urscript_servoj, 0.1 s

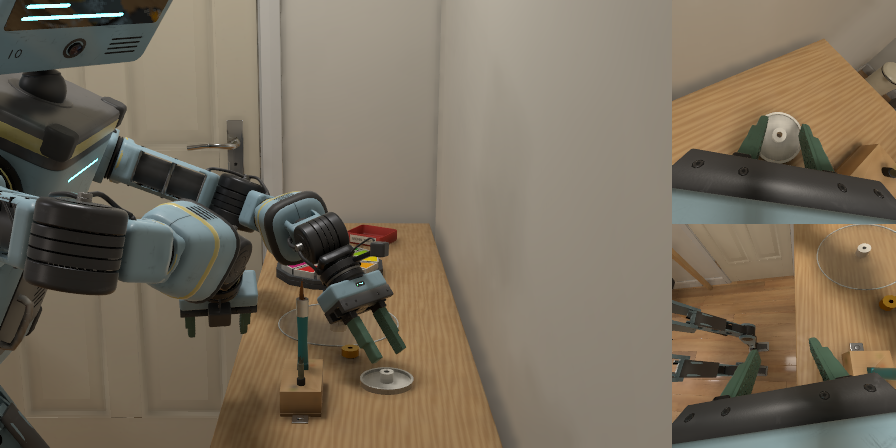R joints 123 51 -112 125 -70 40 -42, 377 -88 99, -11 63 -77, 98 19 1, 68. L joints 92 10 -76 77 -130 52 23, 636 -78 57, 49 -49 -72, -71 -71 0, 44. Torso joints 416. Base. Camera 574 -1438 621, -1 97 -26, 100 1 0
servoj([2.1421, 0.8940, -1.9532, 2.1853, -1.2211, 0.7048, -0.7303]) # right
rq_move(98) # right
servoj([1.6105, 0.1831, -1.3287, 1.3387, -2.2707, 0.9090, 0.3936]) # left
rq_move(154) # left
set_torso([0.416])
set_base([0.000, 0.000, 0.0000])

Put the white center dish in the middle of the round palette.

servoj([1.6054, 0.1818, -1.3302, 1.3322, -2.2737, 0.9028, 0.3920]) # left
set_base([0.000, 0.000, -0.0001])
